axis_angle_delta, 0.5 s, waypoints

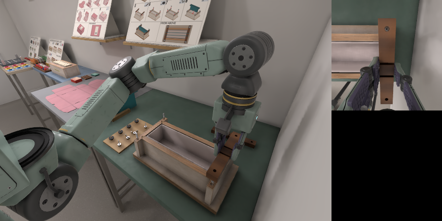R 569 -282 159, 0 0 -100, -1 -100 0, 27. Base. Camera 252 -349 478, 64 55 -54, 62 -78 -5

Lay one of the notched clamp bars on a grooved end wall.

position: 0.2 0.1 -1.1; rotation: 0.02 0.38 0.92 0.6; gripper: 0.2
base: 0.0 0.0 0.0
